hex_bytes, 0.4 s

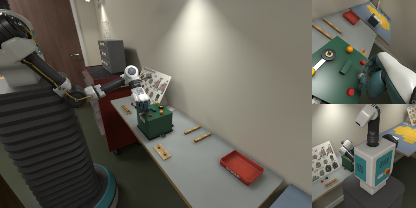R -73 394 704, 0 100 0, 53 0 -85, 1, tips 18 35 106, 18 59 108, 6 43 74, -10 40 66, -22 39 60. Base. Camera 1333, -1 44 90, 100 3 0

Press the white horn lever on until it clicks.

7FB80089C800800800FCC800800800800800800800800800800800800800800800800800800
